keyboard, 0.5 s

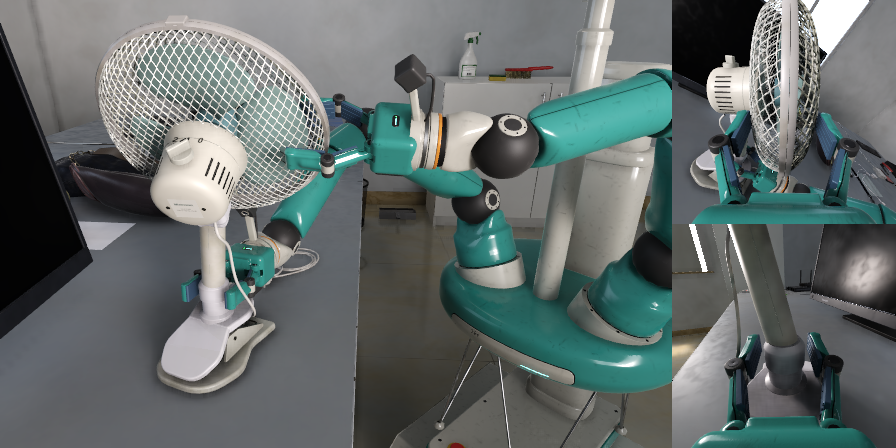R -171 331 557, -30 -8 -95, -95 0 30, 55. L -43 109 549, -99 -5 12, 13 -52 85, 75. Camera 429, 0 38 93, 100 0 0

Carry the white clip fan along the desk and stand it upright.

R> z16 L> z21
